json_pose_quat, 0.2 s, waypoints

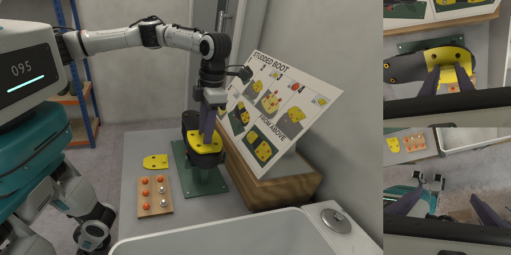R 235 -229 446, 0 0 -100, 0 -100 0, 128. L 551 132 179, 0 -1 -100, 35 -94 1, 39. Base. Camera 549 -387 536, -7 84 -54, 99 12 6
{"right": {"position": [0.235, -0.229, 0.446], "rotation": [0.000, -1.000, 0.000, 0.000], "gripper": 0.128}, "left": {"position": [0.551, 0.132, 0.179], "rotation": [0.004, 0.984, 0.178, 0.000], "gripper": 0.039}, "base": [0.000, 0.000, 0.000]}

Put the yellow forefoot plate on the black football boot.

{"right": {"position": [0.236, -0.229, 0.447]}, "left": {"position": [0.550, 0.132, 0.177], "rotation": [0.001, 0.984, 0.178, -0.001], "gripper": 0.029}}
